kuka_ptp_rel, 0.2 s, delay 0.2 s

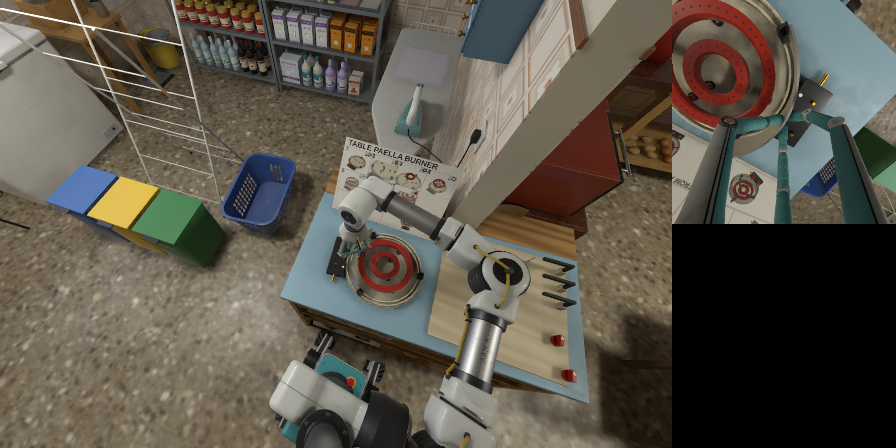R joints 100 5 -93 86 -85 88 158, 456 158 912, 0 1 -100, -22 97 1, 5, tips 0 -6 198, 10 4 200, -10 3 200. Torso joints 291. Base. Camera 109 29 1798, 42 22 -88, 47 -88 0

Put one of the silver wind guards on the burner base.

PTP_REL {A1 0.17, A2 -0.42, A3 -0.52, A4 0.78, A5 -1.15, A6 -0.45, A7 0.72}
GRIP(0.0)
